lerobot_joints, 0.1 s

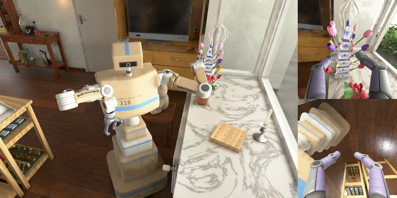R joints 123 30 -89 135 -84 38 -112, 245 -207 236, -15 -5 -99, 62 -78 -5, 36, tips 0 -27 146, 0 26 147. L joints 78 36 68 137 54 -36 -13, -116 723 396, -59 79 -18, 77 61 19, 42, tips 0 30 146, 0 -29 147. Torso joints 377. Base. Camera 1205 -325 1110, -77 30 -56, 38 92 -2
{"right_j1.pos": 122.9, "right_j2.pos": 30.5, "right_j3.pos": -88.6, "right_j4.pos": 135.1, "right_j5.pos": -83.5, "right_j6.pos": 37.9, "right_j7.pos": -112.1, "right_grip.pos": 29, "right_thumb_x.pos": 0.0, "right_thumb_y.pos": -26.5, "right_thumb_z.pos": 146.4, "right_index_x.pos": 0.0, "right_index_y.pos": 26.1, "right_index_z.pos": 146.6, "left_j1.pos": 78.3, "left_j2.pos": 36.5, "left_j3.pos": 68.5, "left_j4.pos": 137.2, "left_j5.pos": 53.8, "left_j6.pos": -36.2, "left_j7.pos": -13.0, "left_grip.pos": 33, "left_thumb_x.pos": 0.0, "left_thumb_y.pos": 29.5, "left_thumb_z.pos": 145.8, "left_index_x.pos": 0.0, "left_index_y.pos": -29.2, "left_index_z.pos": 146.8, "t1.pos": 376.6, "forward.pos": 0.0, "left.pos": 0.0, "turn_left.pos": 0.0}

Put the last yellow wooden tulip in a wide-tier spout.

{"right_j1.pos": 122.9, "right_j2.pos": 30.5, "right_j3.pos": -88.6, "right_j4.pos": 135.2, "right_j5.pos": -83.5, "right_j6.pos": 38.0, "right_j7.pos": -112.1, "right_grip.pos": 28, "right_thumb_x.pos": 0.0, "right_thumb_y.pos": -27.0, "right_thumb_z.pos": 146.3, "right_index_x.pos": 0.0, "right_index_y.pos": 26.0, "right_index_z.pos": 146.7, "left_j1.pos": 78.6, "left_j2.pos": 31.0, "left_j3.pos": 60.2, "left_j4.pos": 132.3, "left_j5.pos": 53.8, "left_j6.pos": -23.4, "left_j7.pos": -10.6, "left_grip.pos": 33, "left_thumb_x.pos": 0.0, "left_thumb_y.pos": 29.4, "left_thumb_z.pos": 145.8, "left_index_x.pos": 0.0, "left_index_y.pos": -29.8, "left_index_z.pos": 146.7, "t1.pos": 376.6, "forward.pos": 0.0, "left.pos": 0.0, "turn_left.pos": 0.0}
